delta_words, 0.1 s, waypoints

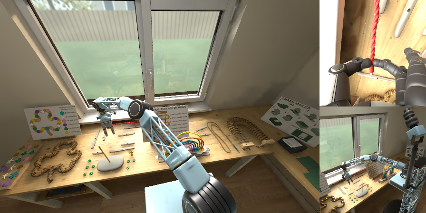R -495 826 674, 2 100 -6, 40 -6 -92, 0, tips 0 -14 157, 30 95 176, 0 10 160, -30 94 176. Base. Camera 905, 0 65 76, 100 0 0

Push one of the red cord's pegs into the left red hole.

R right 7 up 82 away 7 tipnear 1t500516490i500500500m500474482r500501500 B500500500
